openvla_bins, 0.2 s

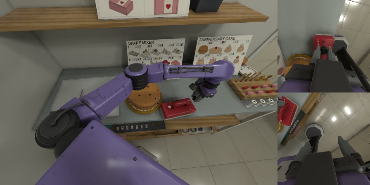R 423 134 215, 0 57 82, 86 42 -29, 94. L 326 30 571, 0 57 82, 9 82 -57, 24. Base. Head 31 55. Camera 628, 0 -57 -82

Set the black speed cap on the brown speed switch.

128 128 128 128 128 128 255 127 137 141 128 128 128 0 128 128 128 128 128
